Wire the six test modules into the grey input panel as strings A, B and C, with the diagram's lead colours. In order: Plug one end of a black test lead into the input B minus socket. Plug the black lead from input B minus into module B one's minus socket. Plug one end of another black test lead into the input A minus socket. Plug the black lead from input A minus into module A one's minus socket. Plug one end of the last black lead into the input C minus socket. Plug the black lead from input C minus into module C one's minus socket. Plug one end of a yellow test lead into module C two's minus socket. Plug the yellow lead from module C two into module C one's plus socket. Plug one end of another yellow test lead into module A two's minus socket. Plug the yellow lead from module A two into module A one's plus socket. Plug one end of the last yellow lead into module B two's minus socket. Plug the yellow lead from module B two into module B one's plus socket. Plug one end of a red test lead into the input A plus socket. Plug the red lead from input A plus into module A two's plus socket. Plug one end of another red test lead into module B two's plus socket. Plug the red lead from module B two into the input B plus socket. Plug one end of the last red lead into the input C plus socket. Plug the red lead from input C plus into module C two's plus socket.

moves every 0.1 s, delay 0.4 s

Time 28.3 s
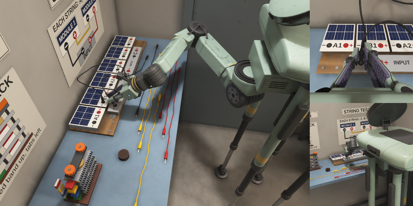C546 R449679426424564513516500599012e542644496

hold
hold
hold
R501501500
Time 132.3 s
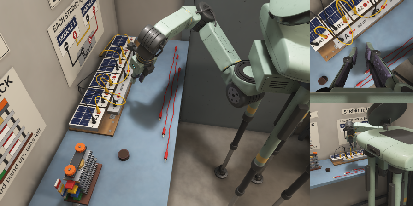C546 R479656431476593529578501563020e544618486

R524539486486531497500
R516542490488526498500
R510540494491521499500
R506533497493516500500
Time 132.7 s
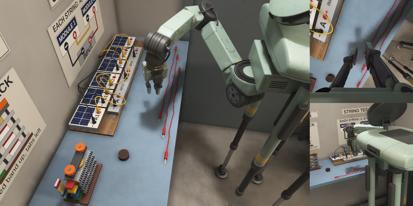C546 R495664423495598517597501523020e546617487

R502522498496511501500
R501511499
R500503500
hold
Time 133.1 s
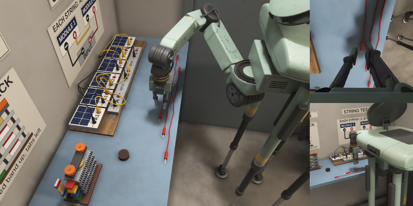C546 R502682419500600502599500486020e552623493

hold
R500500500
hold
R501506501e499507503
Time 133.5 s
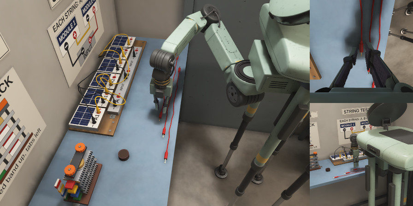C546 R502685419500600500598500482020e552624494

R501513503e499510504
R501518504e501510505
R501519504e502507504
R501517503
R501512501
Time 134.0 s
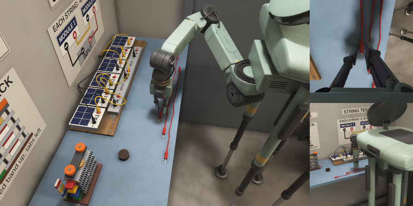C546 R502686419500600500598500482020e552625494

R501506500
R500502499500500500488
hold
R500500500
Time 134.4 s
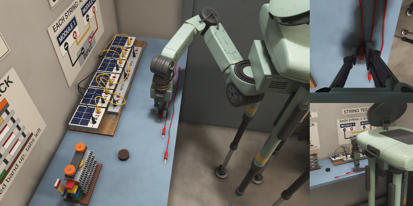C546 R502693421500600500598500482020e552628496

hold
hold
hold
R500499500
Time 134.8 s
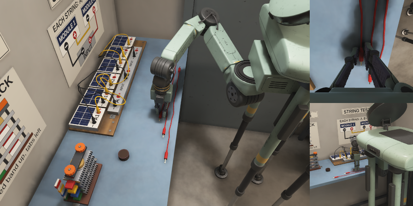C546 R502695421500600500598500482013e552629496

R497488501501496499500
R494472503503491499500
R490456504506485499500
R487445506509480500500e490478485
R481441508512475501500e486477482
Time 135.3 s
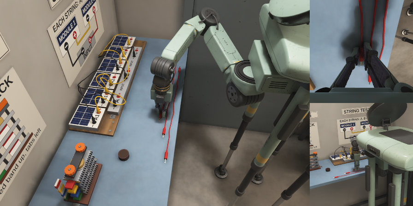C546 R502694421500600500598500482011e552629496

R475443511514472502500e484478479
R469454513516471503500
R465465515517471505500
R460475516517471508500
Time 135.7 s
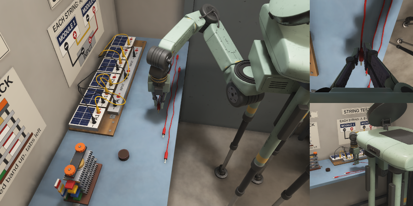C546 R498675423499600509600500505011e549620490

R458483517517472510500
R455491517516472512500
R454496518516471514500
R454502518514471515500e500529519
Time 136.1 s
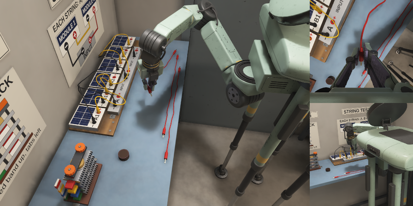C546 R487659427489596525592500540011e545615485

R455508517513471516500e502541525
R457517515510472517500
R463525514508474518500
R471532510506477516500
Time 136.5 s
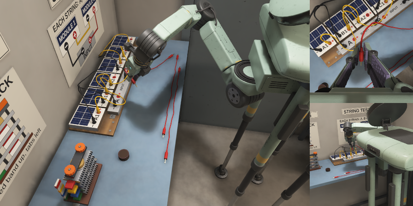C546 R467654434459584536566500575011e544618486

R480537506504481513500
R489534502502486509500
R496527501501491505500
R500517500
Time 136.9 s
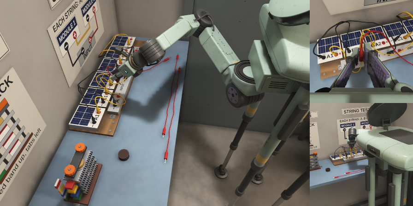C546 R451662440430567525534500594011e549636497

R500508500500499501500
R500502499
hold
hold
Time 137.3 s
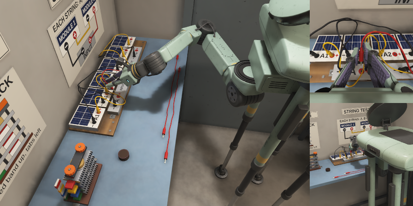C546 R447673441420558515518500598011e553645501

R502504499
R504509499
R505510500
R503507500
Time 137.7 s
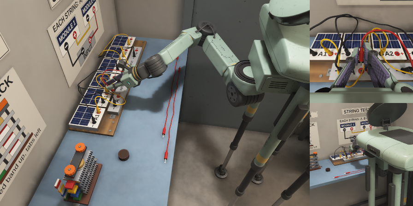C546 R447675441419557514517500599011e554647502

R502504501
R502502503
R505501507
R507500510
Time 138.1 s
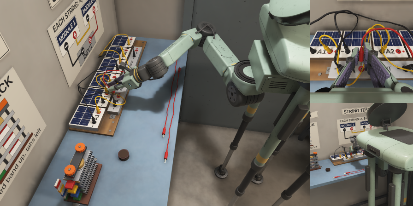C546 R448677441419557514517500599011e554648502

R508500511
R508500512
R507500509
R505500506
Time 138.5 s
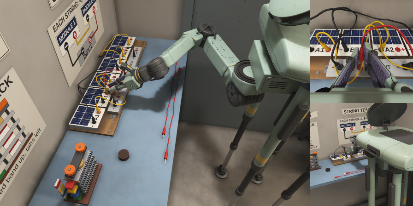C546 R449679442419557514517500599011e556649503

R500500499
R496500495
R494500492
R493500491
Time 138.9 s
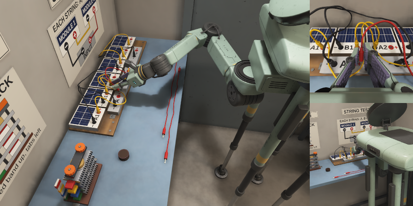C546 R452678446419557514517500599011e562650505

R493500491e488495496
R494499491
R495497493
R496496495
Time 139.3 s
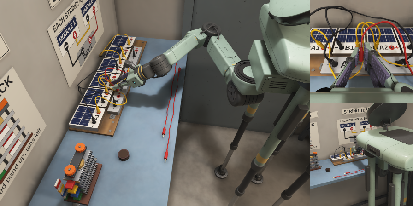C546 R451678445419558514517500599011e560650504

R498497497
hold
hold
hold
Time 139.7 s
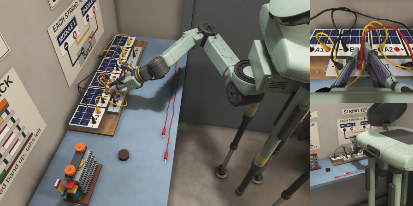C546 R449678441419557514517500599011e556649503

R502503500
R504505499
R503506499
R502506500
R500506500
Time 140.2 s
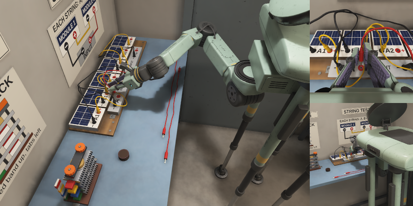C546 R448677441419557514517500599011e555648502

R500505500
R501503500500500498500
R502502499499500496500
R504501499499500494500
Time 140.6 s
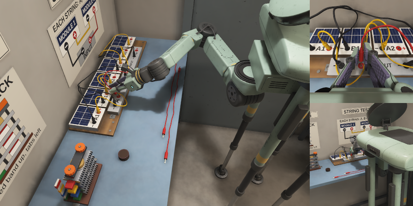C546 R450680440419557514517500599011e555650503

R506500499499500494500
R506500499499500493500
R506500499499500493490
R506501498499500492500
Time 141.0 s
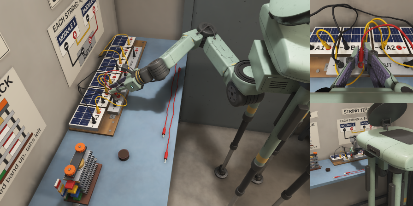C546 R450680441421559514517500599011e555649503

R506501498498500493500
R505501498498500494500
R505502499499499495500
hold
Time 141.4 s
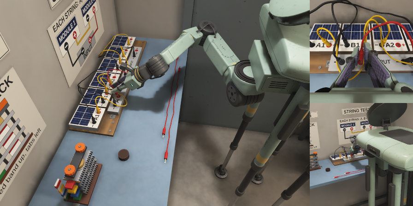C546 R452679440425565513517500599012e555646502

R502501499500500498500
hold
hold
R501505500
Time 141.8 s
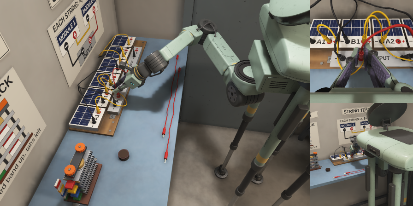C546 R453679440430571512517500599011e554645502

R501509500
R501513500
R501514500
R500516500
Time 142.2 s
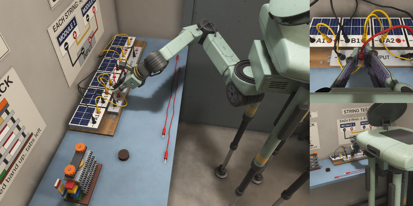C546 R454679440431571512517500599011e554644501

R500516500
R500513500
hold
R500509500
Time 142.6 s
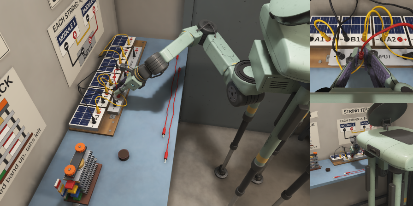C546 R454681440430571512517500599011e554646502

R500504500
R500502500e500493499
R500499500e500494499
hold
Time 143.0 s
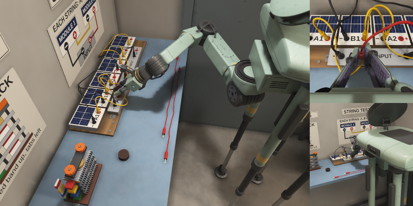C546 R454682440429570512517500599011e554647502

hold
hold
R500499500500500500510
R500499500500500500509
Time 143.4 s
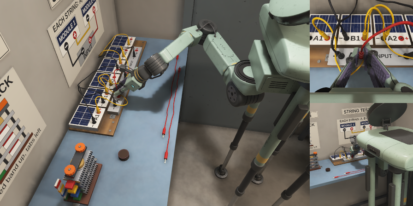C546 R454682440431571512517500599011e554645502

hold
hold
R501498500
R506485499499499498500
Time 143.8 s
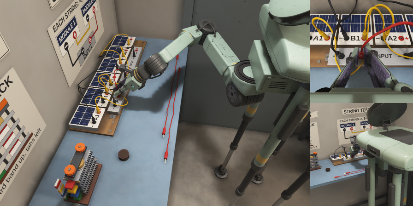C546 R454682440431572512517500599012e554645502

R512470499499498497500
R519455503499496496500
R526447509499493494500
R533451522500489491500
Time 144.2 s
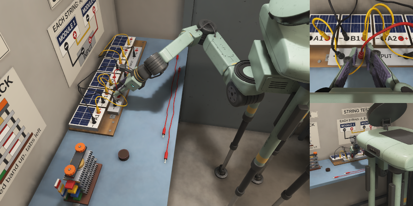C546 R454682440431572512517500599020e554645502

R538459534500486489500
R539476547500485487500
R539489554500484487500e535523510
R538500559501483487500e531525508
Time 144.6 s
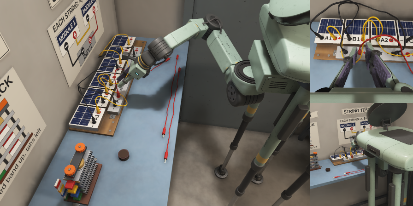C546 R461666441435576507511500599020e561638502

R536505560501483487500
R536506561503483487500
R537506561503483487500e527497499
R537507561504483487500e531478494
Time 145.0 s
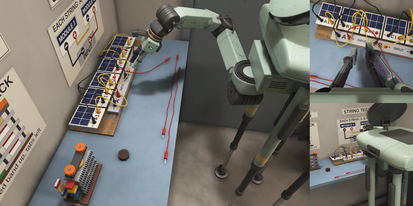C546 R476654458448585496491500600020e576641506

R537507561505483488532e532464489
R536512560507481488500e523471490
R535518558508480488500e516480492
R530532550508479489500e510491496
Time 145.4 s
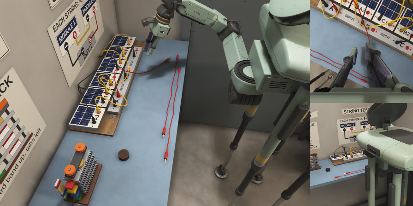C546 R491656483465593488467500594020e587646507

R524542541509479490500e509495497
R516547527508481491500e505504500
R509544515507484493500e502512503
R504537506505488496500e502512503
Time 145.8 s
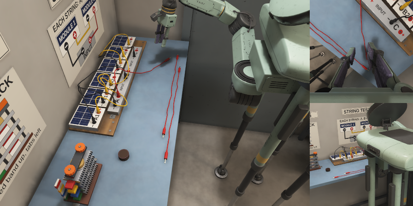C546 R505660507484598489444500583034e597636504

R501526502504492498500e501508502
R500514501502496499500e500504501
Re499503501
hold
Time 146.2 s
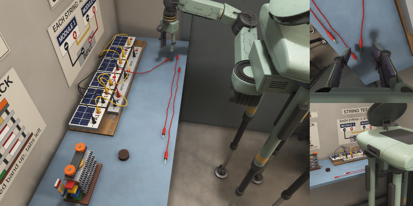C546 R512678520498600497424501565052e600637504

hold
R499501497500502500468
R497502495500505500500
R495505493500507500500
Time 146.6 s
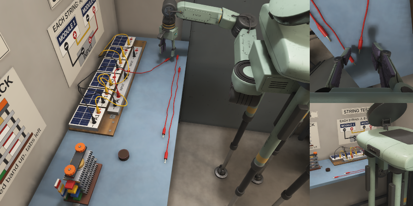C546 R512685520500600500419500559052e600639505

R495507493500507500500
R496510494500506500500
R497511496500504500500
R498512497500503500500
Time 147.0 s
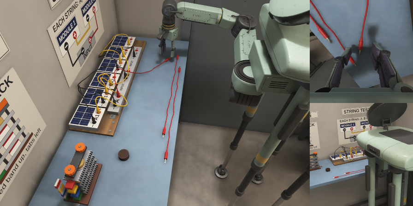C546 R512685519500600500422500563044e599639505

R499512498
R500511498500501500500
R500508499
R500506500
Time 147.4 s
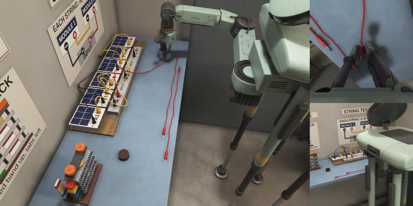C546 R510689517500600500427500568020e599641505

R500504501
hold
R500501500500500500488
hold
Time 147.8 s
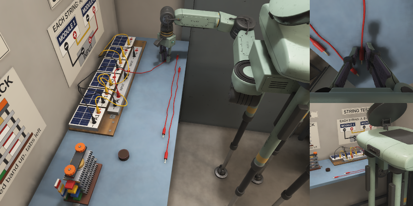C546 R510693516500600500428500569020e599642505

hold
hold
hold
hold
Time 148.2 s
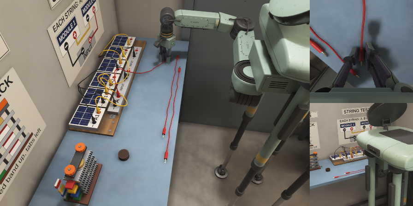C546 R510694516500600500428500569020e599643506

R499497500500501501500
R497484498499504502500
R494468496497507503500
R490451494495510505500
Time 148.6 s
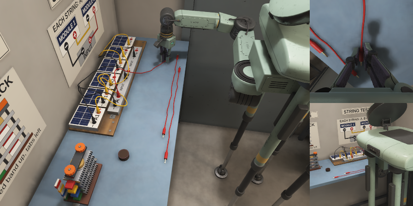C546 R510695516500600500428500569011e599643506

R485443492494513507500
R477439487493515509500
R468443482493517511500
R457453476492518514500
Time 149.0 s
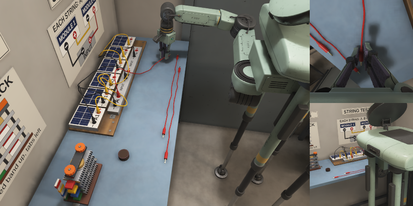C546 R508686515497600497433500574011e599640505

R449465472492519517500
R444480469493518518500
R441490466494517519500
R438497465495517520500
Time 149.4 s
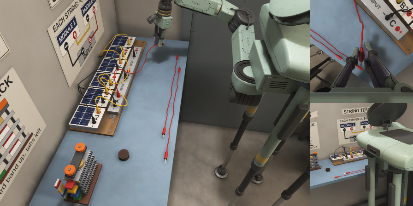C546 R498662509482598490451500587011e594632503

R438499466496517520500
R439503466497517520500
R439507466498517520500
R444518469500517520500e476504500
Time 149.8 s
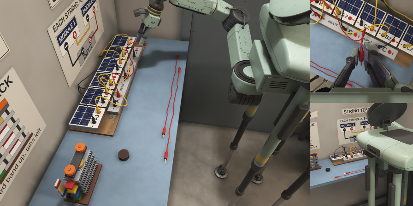C546 R475654496456589488474500597011e588630503

R451528473501516519500e474513503
R465537480501512516500
R479539487501509512500
R491534493501506508500
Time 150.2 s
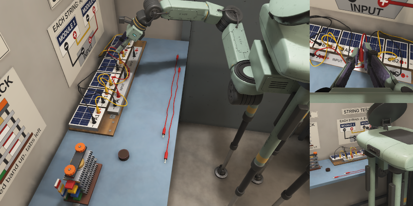C546 R451655482433574498498500600011e579629503

R496526496501503504500
R499515499501501502500
R500506500
hold
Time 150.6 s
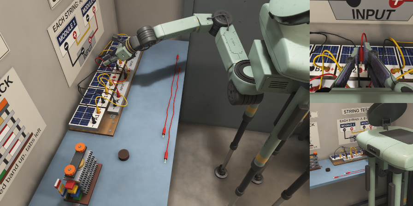C546 R438670475421560512515501599011e570635503

hold
R501501500
R504505499
R508509499
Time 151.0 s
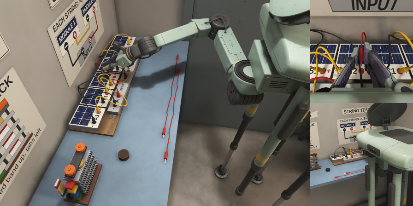C546 R438675474419557513516500599011e569640505

R508510499
R505508500
R502506500
R501506500
